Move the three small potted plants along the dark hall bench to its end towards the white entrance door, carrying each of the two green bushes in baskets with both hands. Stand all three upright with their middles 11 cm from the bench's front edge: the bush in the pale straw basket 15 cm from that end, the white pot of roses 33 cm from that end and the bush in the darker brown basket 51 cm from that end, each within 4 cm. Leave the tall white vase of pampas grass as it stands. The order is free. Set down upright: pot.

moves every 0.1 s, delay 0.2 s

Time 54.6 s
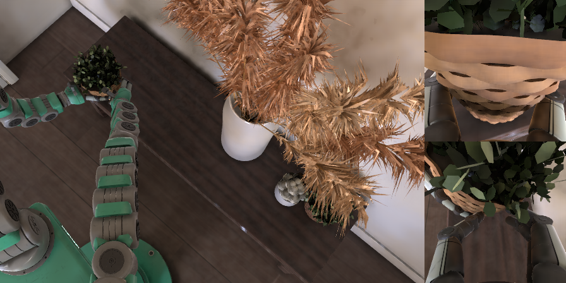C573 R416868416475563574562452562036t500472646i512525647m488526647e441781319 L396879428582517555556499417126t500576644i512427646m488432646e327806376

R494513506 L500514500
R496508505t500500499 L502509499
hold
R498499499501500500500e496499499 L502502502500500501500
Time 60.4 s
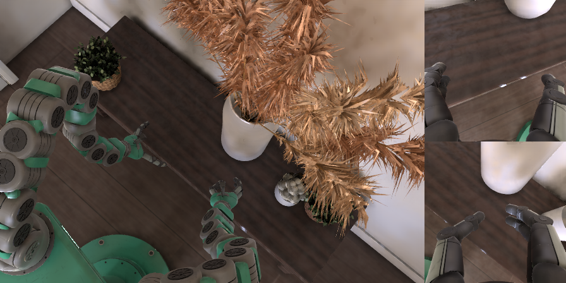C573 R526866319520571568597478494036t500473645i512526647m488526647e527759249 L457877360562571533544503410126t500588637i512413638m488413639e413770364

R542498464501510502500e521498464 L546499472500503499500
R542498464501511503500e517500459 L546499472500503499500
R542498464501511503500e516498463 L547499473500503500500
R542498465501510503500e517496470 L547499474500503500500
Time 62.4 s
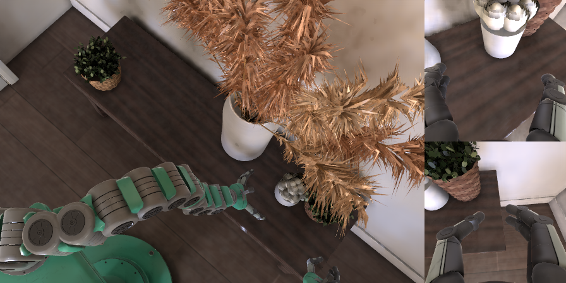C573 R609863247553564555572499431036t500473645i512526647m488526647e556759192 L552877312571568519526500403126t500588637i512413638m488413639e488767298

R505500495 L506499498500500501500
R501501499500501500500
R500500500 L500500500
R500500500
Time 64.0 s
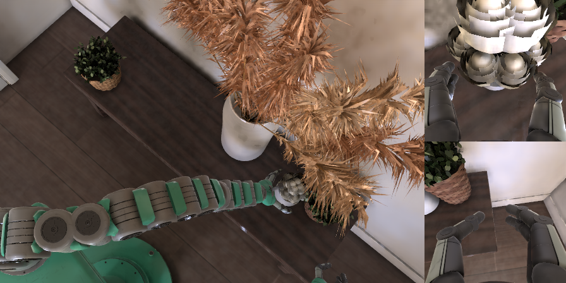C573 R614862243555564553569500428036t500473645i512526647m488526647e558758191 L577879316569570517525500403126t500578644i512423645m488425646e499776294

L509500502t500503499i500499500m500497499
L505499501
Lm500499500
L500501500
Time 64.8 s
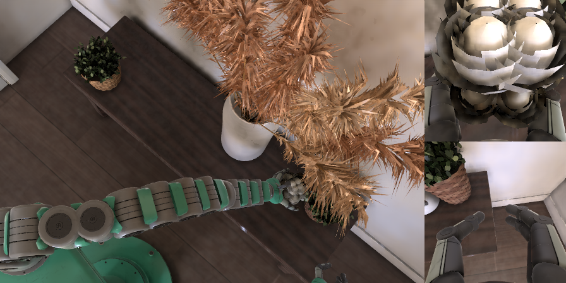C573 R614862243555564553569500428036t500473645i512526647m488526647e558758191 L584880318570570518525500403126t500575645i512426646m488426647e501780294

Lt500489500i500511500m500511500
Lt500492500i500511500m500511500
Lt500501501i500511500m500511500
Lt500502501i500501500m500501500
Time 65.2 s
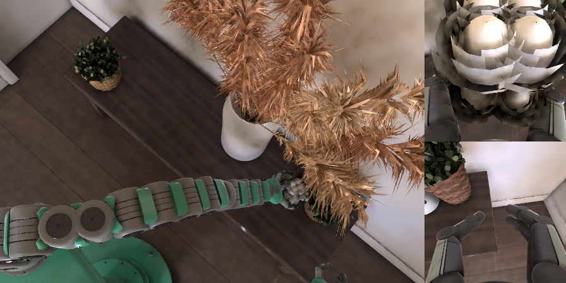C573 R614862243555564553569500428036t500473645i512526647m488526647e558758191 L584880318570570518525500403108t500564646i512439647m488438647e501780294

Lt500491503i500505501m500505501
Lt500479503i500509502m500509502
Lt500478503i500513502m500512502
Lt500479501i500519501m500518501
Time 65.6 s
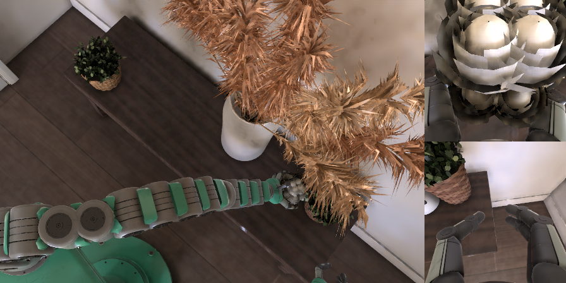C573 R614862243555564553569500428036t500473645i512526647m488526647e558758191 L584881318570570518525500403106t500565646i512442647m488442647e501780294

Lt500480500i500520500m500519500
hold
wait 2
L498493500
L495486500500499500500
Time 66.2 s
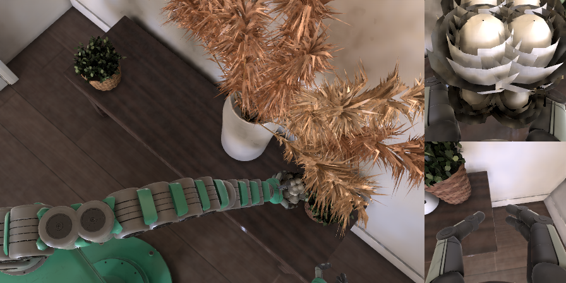C573 R614862243555564553569500428036t500473645i512526647m488526647e558758191 L584881318570570518525500403101t500562646i512443647m488443647e501780294

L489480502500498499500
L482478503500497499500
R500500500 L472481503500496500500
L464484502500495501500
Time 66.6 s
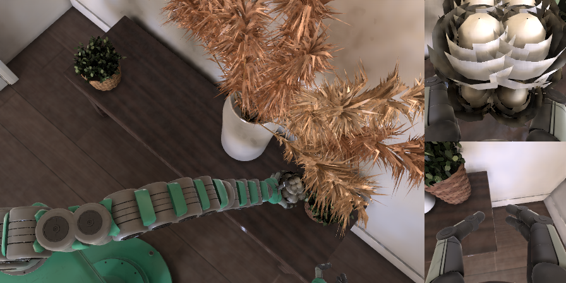C573 R614862243555564553569500428036t500473645i512526647m488526647e558758191 L581876318570569519526500403101t500562646i512443646m488444647e500775294

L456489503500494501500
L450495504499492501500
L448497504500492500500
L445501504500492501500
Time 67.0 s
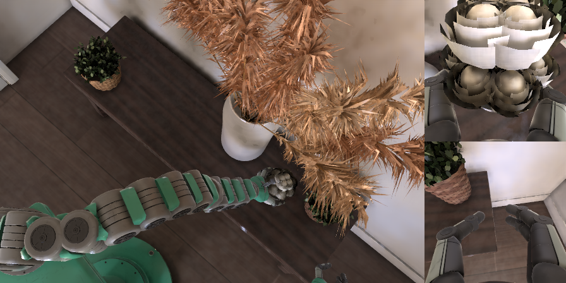C573 R614862243555564553569500428036t500473645i512526647m488526647e558759191 L566870319568569524533500405101t500562646i512444646m488444647e493764296

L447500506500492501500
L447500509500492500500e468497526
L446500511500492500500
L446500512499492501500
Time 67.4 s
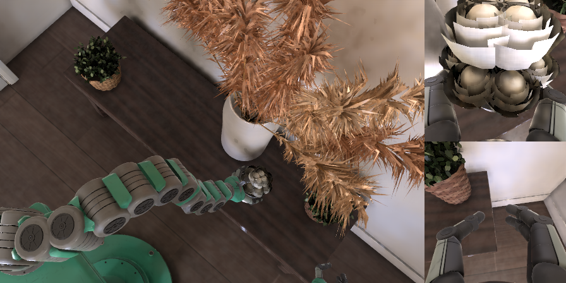C573 R614862243555564553569500428036t500473645i512526647m488526647e558759191 L543869321565569531543500410101t500562646i512444646m488444647e481760303

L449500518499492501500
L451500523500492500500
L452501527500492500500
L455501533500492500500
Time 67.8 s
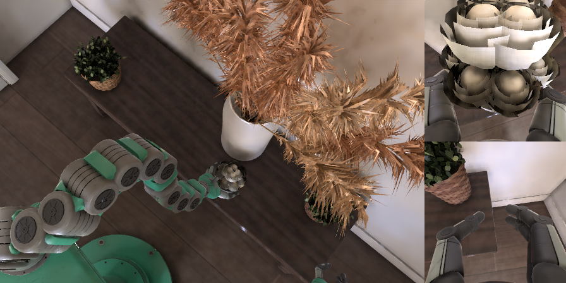C573 R614862243555564553569500428036t500473645i512526647m488526647e558759191 L521869327561569538554500416101t500562646i512444646m488444647e467760316

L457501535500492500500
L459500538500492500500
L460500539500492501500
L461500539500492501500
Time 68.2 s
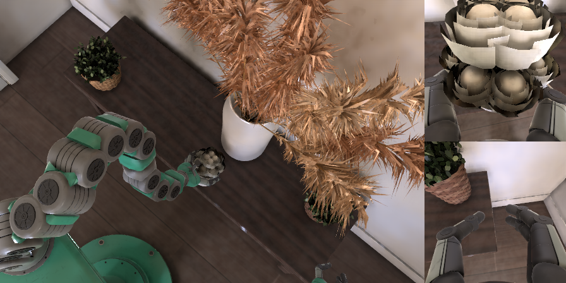C573 R614862243555564553569500428036t500473645i512526647m488526647e558759191 L502869339556569545563500422101t500562646i512444646m488444647e452763331

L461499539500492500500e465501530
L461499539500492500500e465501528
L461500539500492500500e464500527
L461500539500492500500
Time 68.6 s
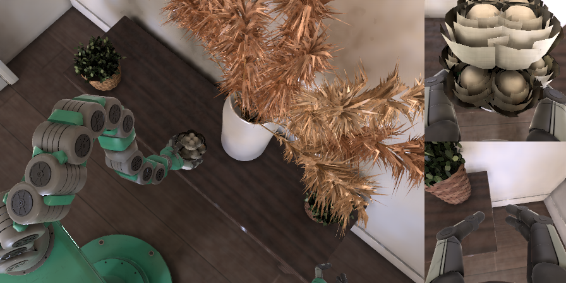C573 R614862243555564553569500428036t500473645i512526647m488526647e558758191 L487869354551570551571500429101t500562646i512444646m488444647e436764345

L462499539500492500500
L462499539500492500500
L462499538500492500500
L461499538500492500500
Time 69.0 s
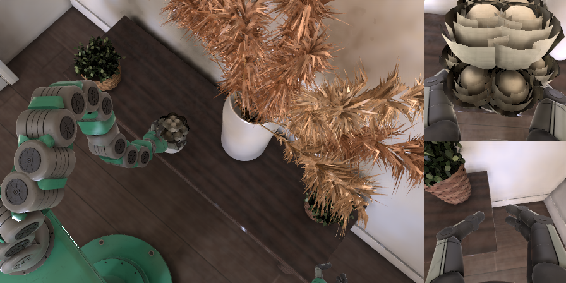C573 R614862243555564553569500428036t500473645i512526647m488526647e558759191 L468869372544570557579500439101t500562646i512444646m488444647e420764356

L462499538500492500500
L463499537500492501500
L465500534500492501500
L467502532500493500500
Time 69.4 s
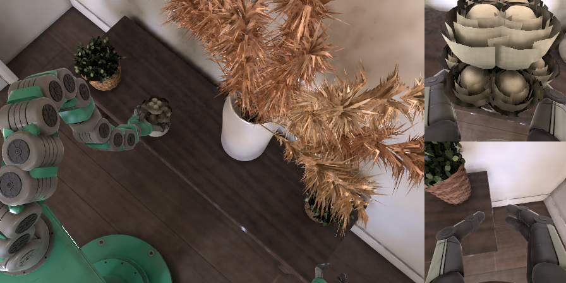C573 R614862243555564553569500428036t500473645i512526647m488526647e558759191 L452869389538569561586499448101t500562646i512444646m488444647e404764364

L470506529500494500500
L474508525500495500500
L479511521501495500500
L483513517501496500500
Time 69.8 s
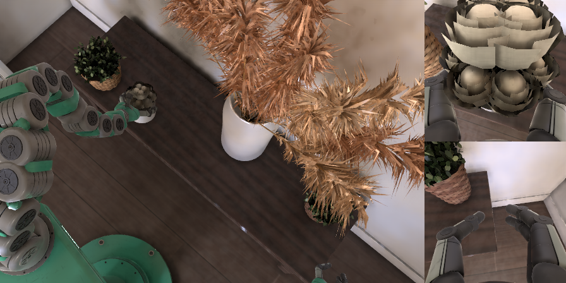C573 R614862243555564553569500428036t500473645i512526647m488526647e558759191 L437871403531570565590500457101t500562646i512444646m488444647e393764368

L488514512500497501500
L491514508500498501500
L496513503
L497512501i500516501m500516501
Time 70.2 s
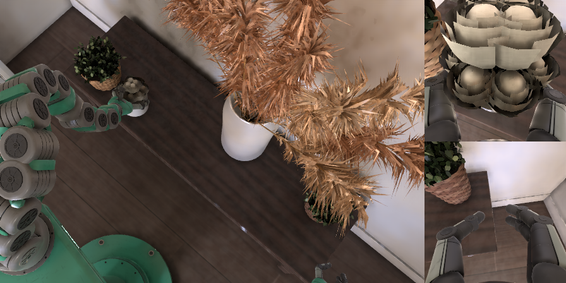C573 R614862243555564553569500428036t500473645i512526647m488526647e558758191 L430877411527569567593500462101t500562646i512444646m488444647e390768369

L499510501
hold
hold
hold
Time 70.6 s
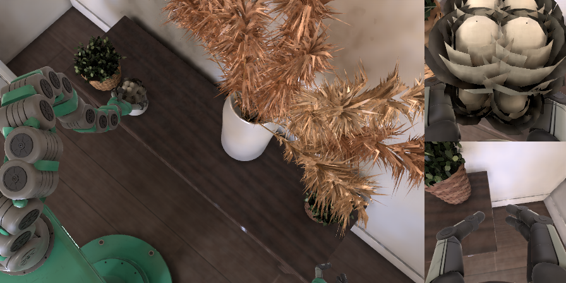C573 R614862243555564553569500428036t500473645i512526647m488526647e558758191 L428880412527569567593500463101t500562645i512445646m488444646e391771369

Lt500489502i500508501m500508501
Lt500500501i500500501m500500501
L500502502t500501500i500499500m500499500
L501501502499500499500t500501500i500499500m500499500
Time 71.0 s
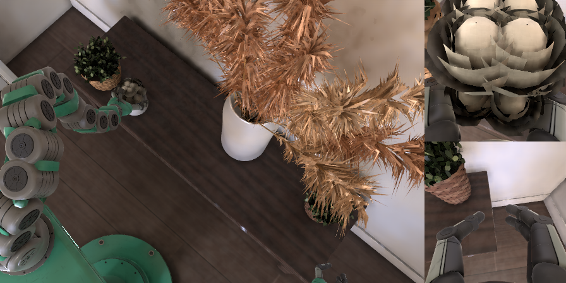C573 R614862243555564553569500428036t500473645i512526647m488526647e558758191 L428880412526569568593501463102t500563645i512444646m488444646e392771369

L501499501t500501500i500499500m500498500
L500498499t500502500i500498500m500498500
L498498494t500506500i500490500m500490500
L495498488t500509501i500488501m500487500
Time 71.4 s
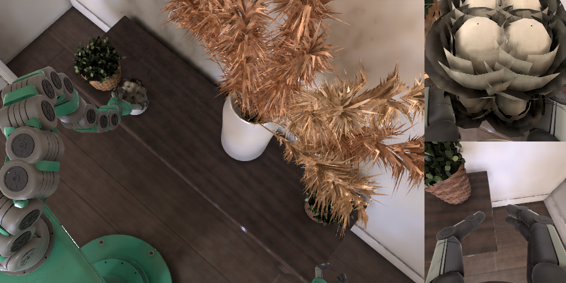C573 R614862243555564553569500428036t500473645i512526647m488526647e558758191 L428880412527569567593500463106t500565645i512442646m488441646e392771369

L492498481t500511499i500487500m500490501e486501498
L491497476t500506500i500492500m500493500
L490497474t500501500
L489498472t500498501
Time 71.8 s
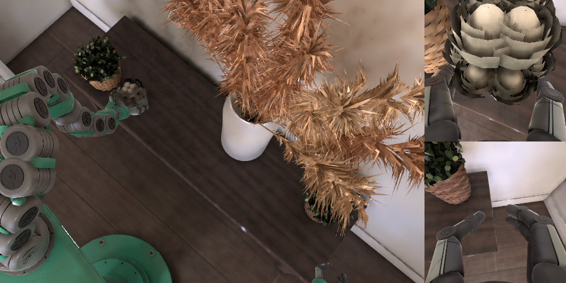C573 R614862243555564553569500428036t500473645i512526647m488526647e558758191 L426879406526569567593500463126t500576645i512428647m488428647e388771369

L489498473
L491498476
L492498479
L493499484
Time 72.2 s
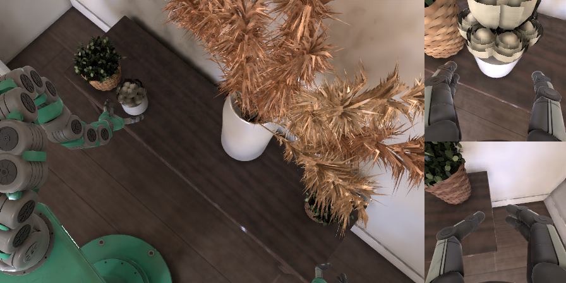C573 R614862243555564553569500428036t500473645i512526647m488526647e558759191 L421878395526569567593500463126t500575645i512426647m488426647e379774366

L496499490
hold
hold
hold
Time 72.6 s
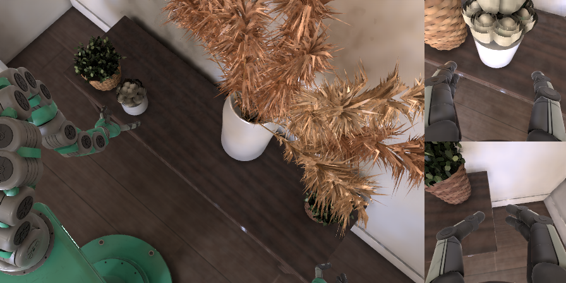C573 R614862243555564553569500428036t500473645i512526647m488526647e558759191 L419877389527569567593500463126t500575645i512426647m488426647e375776365

R499501501t500494500i500506500m500506500 L507500496500502500500t500494500i500506500m500506500
R499502503501499499500t500488500i500512500m500512500 L515499491501505501500t500489500i500511500m500511500
R499503505502498499500t500484500i500517500m500517500 L521499487502507501500t500488500i500512500m500512500
R499503505502498499500t500482500i500519500m500519500 L526498484503509501500t500490500i500511500m500511500
R499503505502498499500t500481500i500519500m500519500 L532498480503511502500t500493500i500511500m500511500
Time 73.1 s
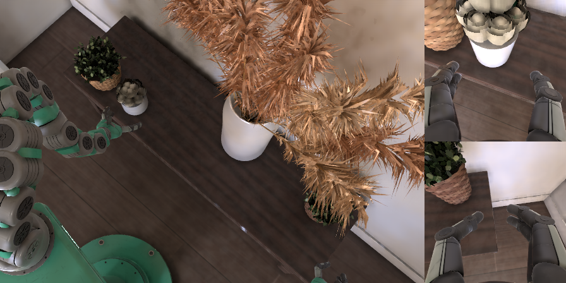C573 R613863243555564553569500428040t500470645i512528647m488528647e558759192 L421877388528569567592500461126t500572646i512429647m488429647e377776365

R499503506502497499500t500482500i500519500m500519500 L537498477502512502500t500494500i500511500m500511500
R499504507502497499500t500482501i500519500m500519500 L541497475502514503500t500495500i500511500m500511500
R498504508502497498500t500482500i500515500m500518500 L544497473501515504500t500494500i500511500m500511500
R498505509502497498500t500486501i500513500m500515500 L545497472501515504500t500493500i500511500m500511500e550490490
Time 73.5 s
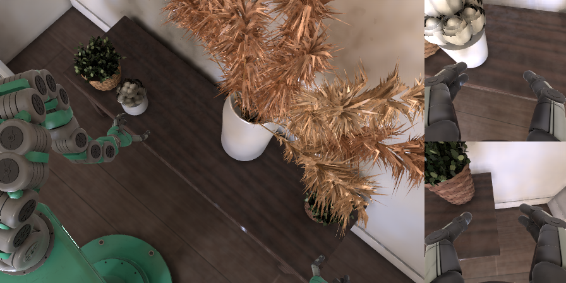C573 R613864246554562557572501431088t500446645i512552647m488552647e559762192 L435876379537568564584504447097t500559646i512445647m488445647e389777363

R499505510502496498500i500511499m500510499 L546497472501516504500t500492500i500511500m500511500
R499506510502496498500t500495500 L546496472501516505500t500491500i500512500m500512500
R497507511503496499500t500497499 L545496473501515505500t500491500i500512500m500512500
R496508513503495499500i500501500m500501500 L544497472501515504500t500491500i500512500m500512500
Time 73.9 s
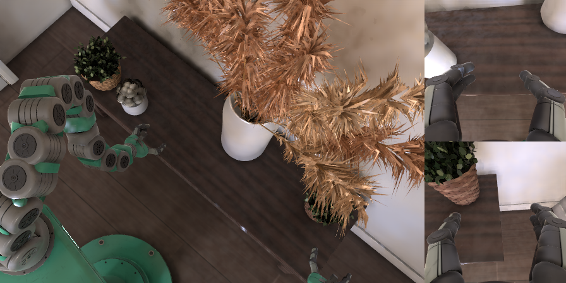C573 R612866249553559561575501434124t500429646i512569647m488571647e560765195 L452875368545569557572510431079t500553646i512456647m488456647e410773359

R496509514502494499500 L544498472502516503500t500492500i500505500m500505500
R496508515502494499500 L545497472503516502500t500490500i500506500m500506500
R496508516502494498500 L545497471503516502500t500488500
R497507513503495498500 L545497471503516502500t500492500i500501500m500501500
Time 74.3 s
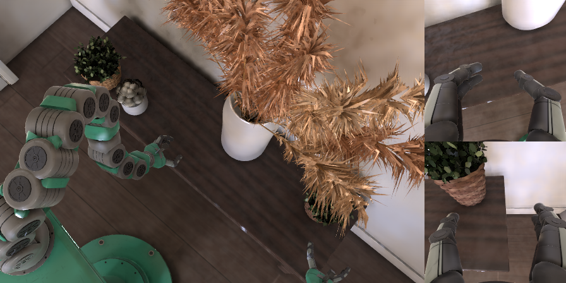C573 R611869254549556566579502439126t500425646i512574646m488574646e562770198 L472874356552571547554515417056t500542646i512469647m488470647e429768351

R498507511504496498500 L545496472504516502500t500495499i500506499m500505499
R498507509504497497500 L546496474504516502500t500497500i500501500m500501500
R498506509504496497500 L547496474504516502500t500495499i500503499m500503499
R498504509504496497500e504514501 L547497476504516502500t500490498i500505499m500506499
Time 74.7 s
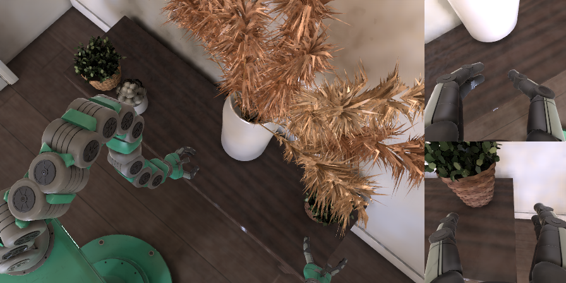C573 R609873261545552573584503446126t500425645i512574646m488574647e563776201 L493873343561571536530522407041t500531646i512473647m488473647e447765341

R498505508504497497500 L548497479504515502500t500498500i500499500m500499500
R497506508504497498500 L549497480504515502500
R497506508504497498500 L550497482504515501500
R498505507504497498500 L551498485504515500500
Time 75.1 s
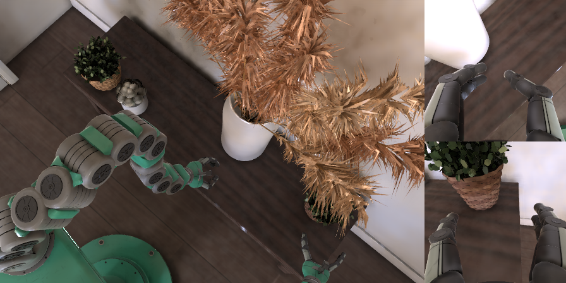C573 R609874265543547577587502451126t500425645i512574646m488574647e564782202 L511872333565571527510528404030t500524645i512477646m488477646e463761329

R499504507503498498500 L551499487504514500500
R499503507503498498500 L552498490504514498500
R498503507503497498500 L552500491504514497500
R498504506503497498500 L550501494505513496500
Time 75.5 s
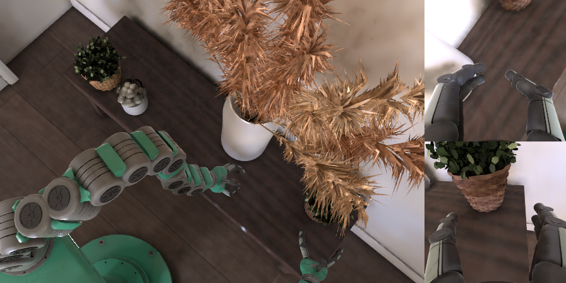C573 R608877268541541582589502455126t500425645i512574646m488574647e564787204 L536871325570570515486534407035t500527646i512475646m488474646e476759319

R498504505503498498500 L551500496505512495500
R499504505503498499500 L548500498504511495500
R499503505502498499500 L544501498503510495500
R500503505502498498500 L540500498503509496500
